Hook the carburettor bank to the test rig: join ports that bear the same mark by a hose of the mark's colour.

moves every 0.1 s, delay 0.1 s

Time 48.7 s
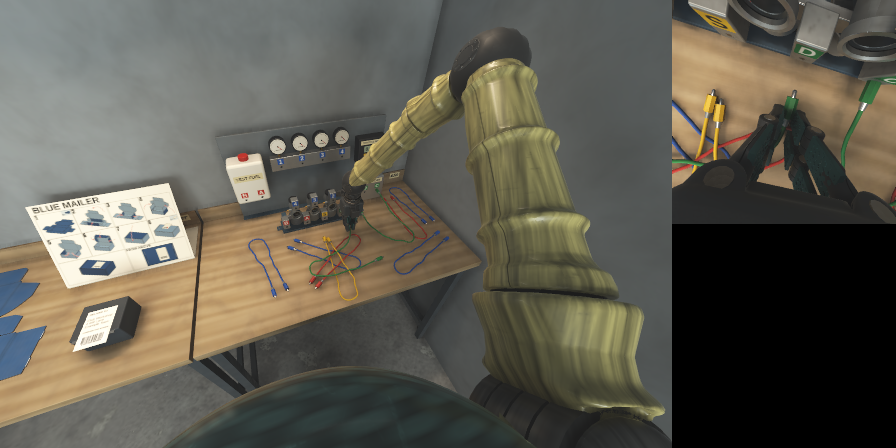C543 R517673428496599512594500533013e570522366 E483544

hold
R496500506
R492500513500499500500
R492500515
R494500513
R496500509
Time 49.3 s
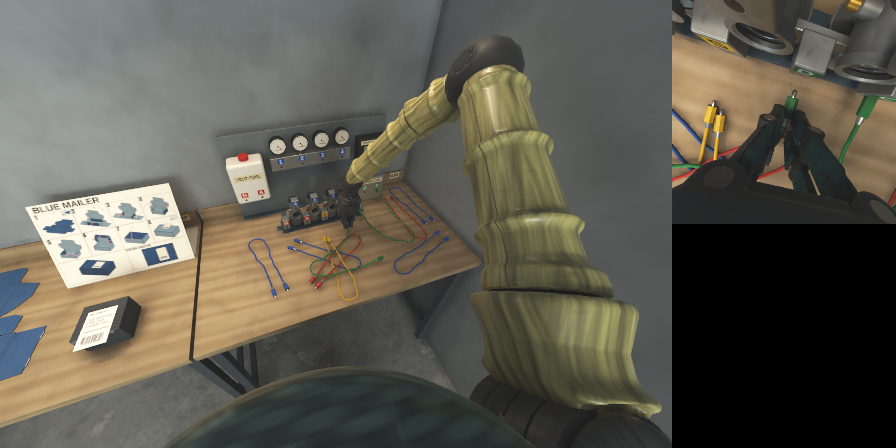C543 R515674433496599511594500534013e569525367 E483544

R497499508
R497499506
R498499505
R498499503
R498499503
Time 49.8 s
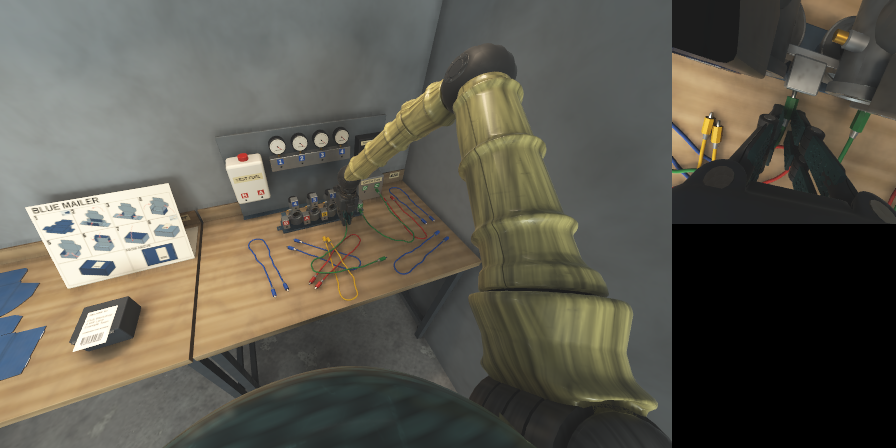C543 R514674436496599511594500533013e568527368 E483544

hold
hold
hold
R497498504
R496497507
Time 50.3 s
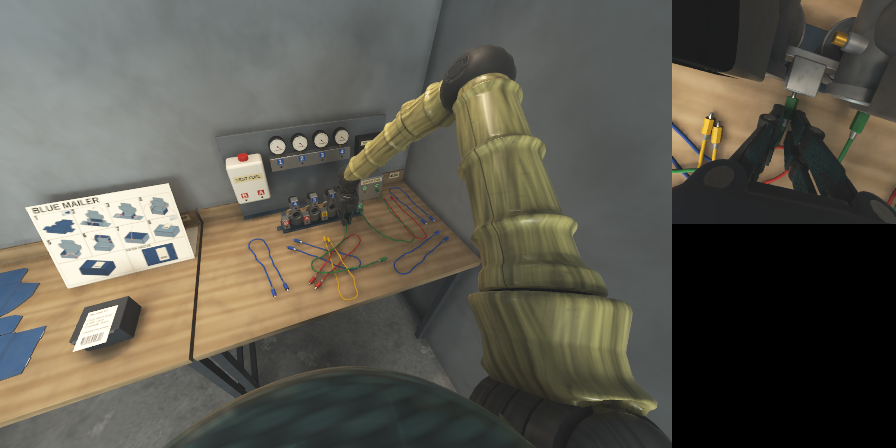C543 R514674437496599511594500533013e568528369 E483544

R496496509
R496496509
R496497509
R496497509
hold
